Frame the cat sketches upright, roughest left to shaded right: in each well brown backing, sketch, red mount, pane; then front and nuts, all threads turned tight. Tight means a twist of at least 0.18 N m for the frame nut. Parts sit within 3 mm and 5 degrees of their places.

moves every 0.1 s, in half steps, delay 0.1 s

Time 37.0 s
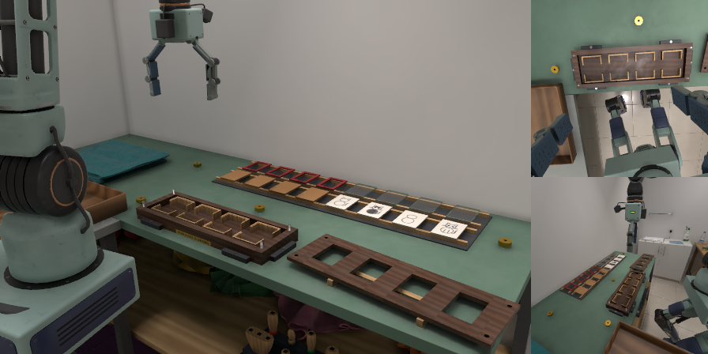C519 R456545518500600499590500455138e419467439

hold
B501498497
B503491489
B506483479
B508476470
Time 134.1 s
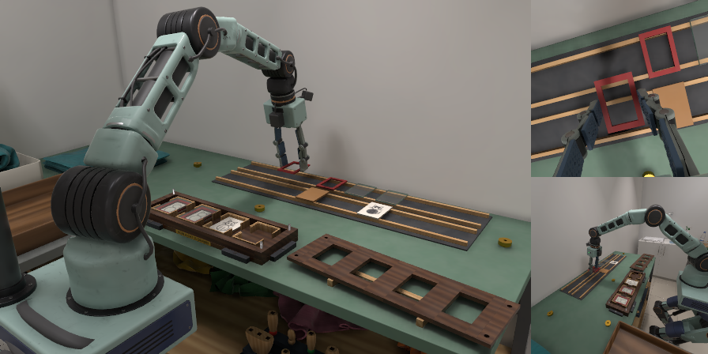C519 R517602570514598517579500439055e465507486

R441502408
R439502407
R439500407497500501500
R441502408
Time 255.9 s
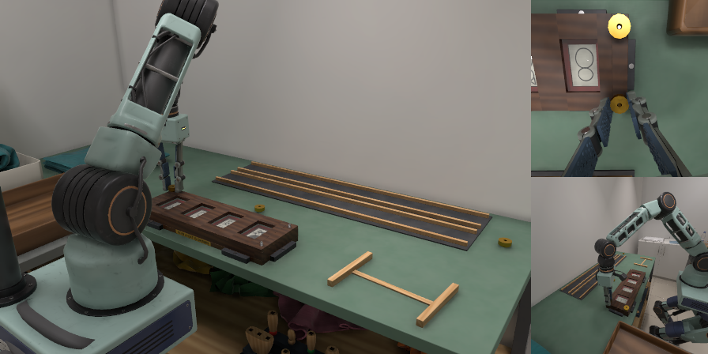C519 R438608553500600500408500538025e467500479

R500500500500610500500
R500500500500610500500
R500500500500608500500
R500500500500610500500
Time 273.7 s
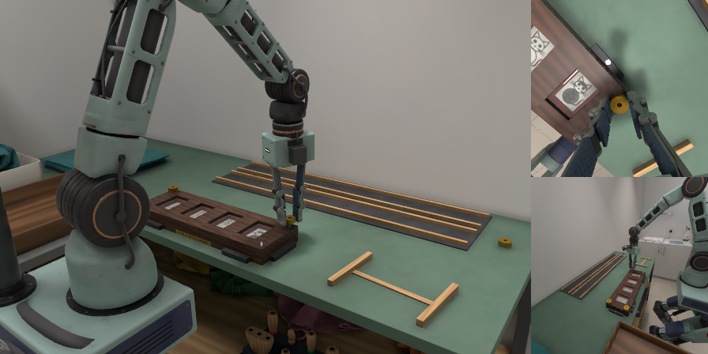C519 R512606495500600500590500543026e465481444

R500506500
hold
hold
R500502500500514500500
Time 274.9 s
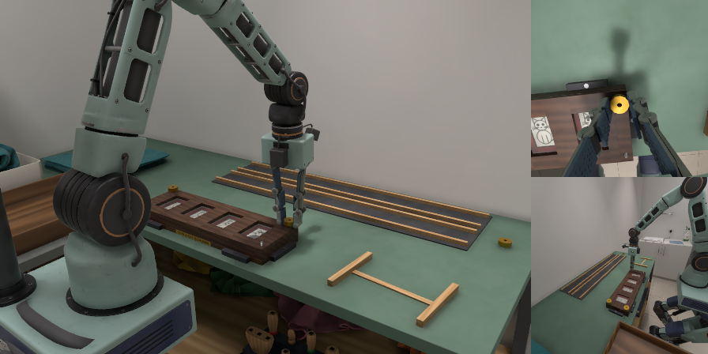C519 R512607495501600500588499452026e463481448

R500504500499604502500
R500504500500604500500
R500504500500604500500
R500504500502604501500
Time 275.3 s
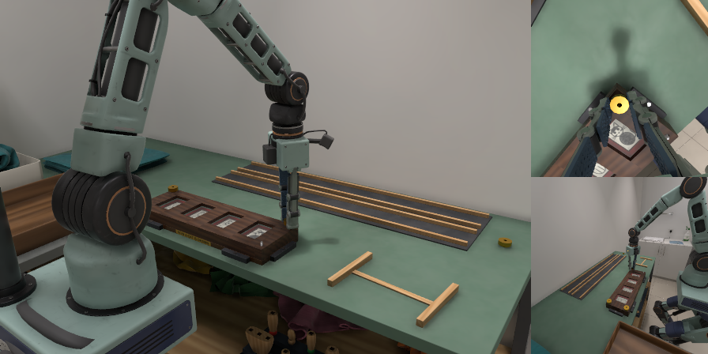C519 R512607495500600500518500402026e460481450

R500504500502606501500
R500504500500604500500
R500504500499604502500
R500504500499604502500
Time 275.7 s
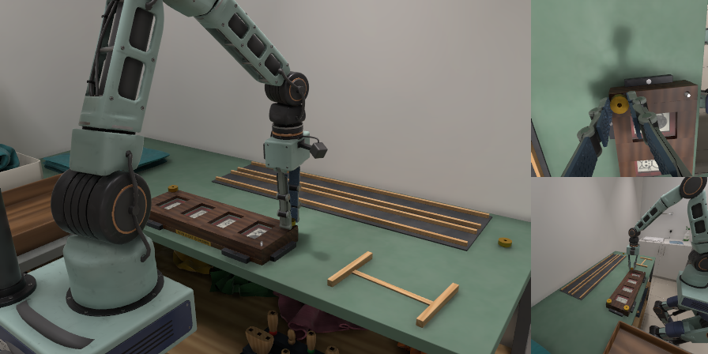C519 R512607495500600500444500417026e458482453

R500504500500606500500
R500504500500606500500
R500504500500604500500e482506523
R500504500500604500500
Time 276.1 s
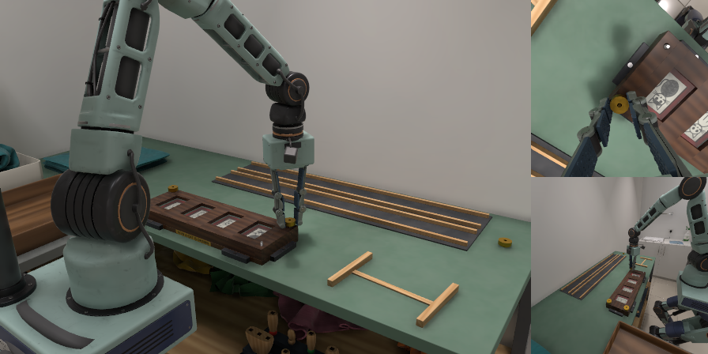C519 R512607495500600500402500482026e455482456

R500504500500602500500
R500504500500584500500
R500504500500558500512
R500504500500512500500
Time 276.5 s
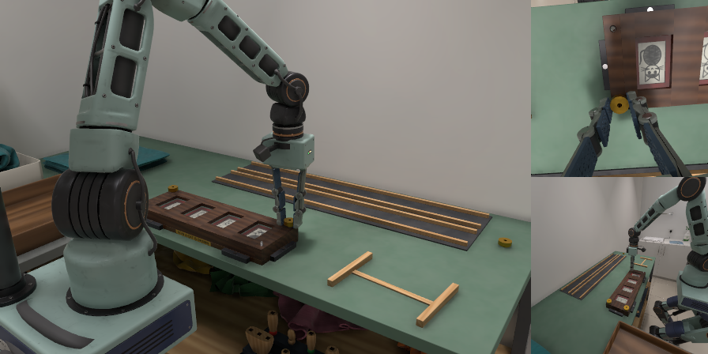C519 R512607495500600500414500551026e452483460

R500502500500464500500
R500500500500426500500
R499500502500404500500
R500500500500396500500
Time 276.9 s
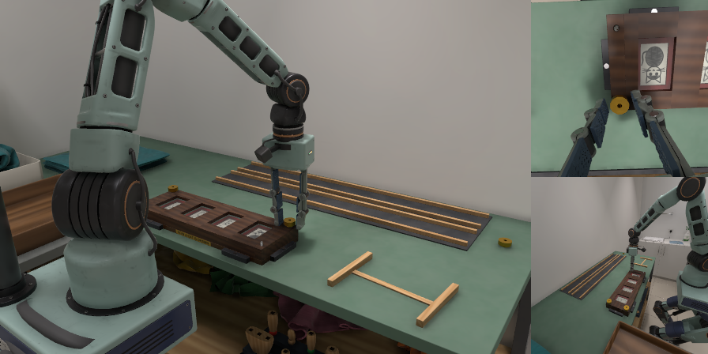C519 R512607495500600500406500534038e453483459

R500498500501396498500
R500500500501396498500
R500500500498394499500
R500500500498394499500
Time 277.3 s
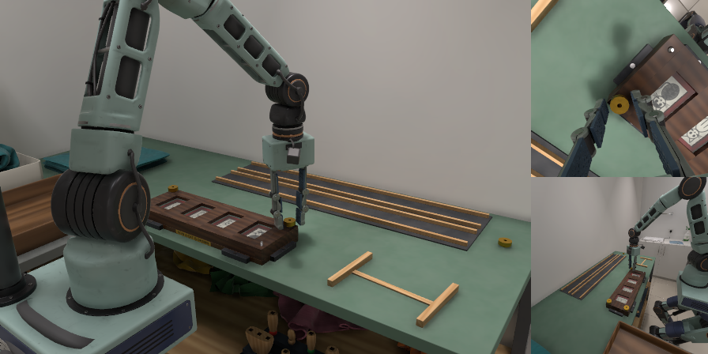C519 R512607495500600500410500456038e456482455

R500500500500394500500
R500500500500396500500
R500500500500396500500
R500500500500394500500
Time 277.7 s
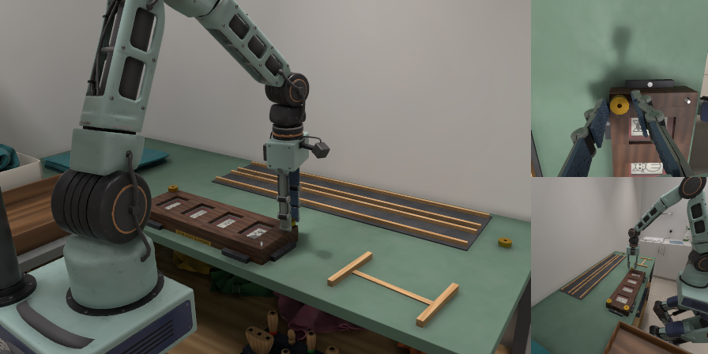C519 R512607495500600500468500405038e459482452

R500500500500394500500
R500500500498394499500
R500500500499394497500
R500500500500396500500
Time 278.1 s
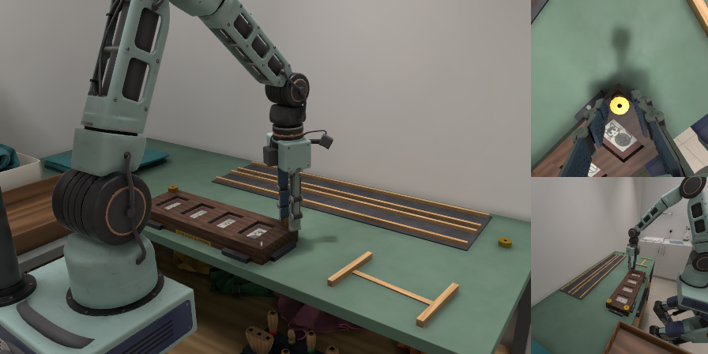C519 R512607495500600500547500412038e462481450

R500500500500394500500
R500500500500396500500
R500500500500394500500
R500500500500394500500
